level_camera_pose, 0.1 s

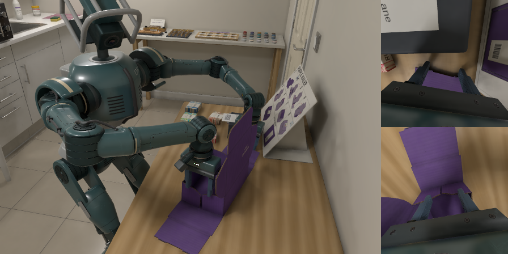R 35 619 703, -1 100 1, -88 -2 48, 63. L 239 690 1053, -6 100 4, 88 7 -46, 70. Base. Camera 706, 1 50 87, 100 -1 0
R509655426499600501412498548063 L560673513494600504588507454070 B500500500

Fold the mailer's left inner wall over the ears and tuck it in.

R509659425501600500413500549062 L560673511493600503586508450070
